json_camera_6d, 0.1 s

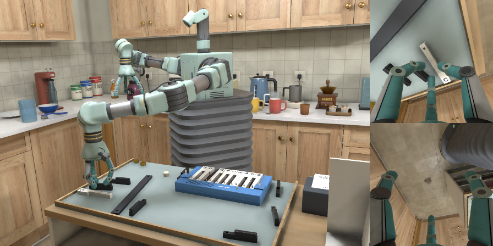R -310 -166 1737, 5 97 23, 31 21 -93, 142, tips 0 -82 147, 71 41 147, -71 41 147. L -301 205 1112, 5 97 23, -40 23 -89, 30, tips 0 23 147, 20 -11 147, -20 -11 147. Base. Camera 505, -4 -97 -23
{"right": {"position": [-0.310, -0.166, 1.737], "rotation": [0.948, -0.115, 0.297, 0.315, 0.206, -0.927], "gripper": 0.142, "thumb": [0.000, -0.082, 0.147], "index": [0.071, 0.041, 0.147], "middle": [-0.071, 0.041, 0.147]}, "left": {"position": [-0.301, 0.205, 1.112], "rotation": [0.917, 0.053, -0.395, -0.395, 0.233, -0.888], "gripper": 0.030, "thumb": [0.000, 0.023, 0.147], "index": [0.020, -0.011, 0.147], "middle": [-0.020, -0.011, 0.147]}, "base": [0.000, 0.000, 0.000]}

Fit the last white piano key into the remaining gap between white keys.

{"right": {"position": [-0.309, -0.167, 1.737], "rotation": [0.948, -0.114, 0.297, 0.315, 0.207, -0.926], "gripper": 0.142, "thumb": [0.000, -0.082, 0.147], "index": [0.071, 0.041, 0.147], "middle": [-0.071, 0.041, 0.147]}, "left": {"position": [-0.300, 0.207, 1.112], "rotation": [0.917, 0.058, -0.395, -0.398, 0.230, -0.888], "gripper": 0.030, "thumb": [0.000, 0.023, 0.147], "index": [0.020, -0.011, 0.147], "middle": [-0.020, -0.011, 0.147]}, "base": [0.000, 0.000, 0.000]}
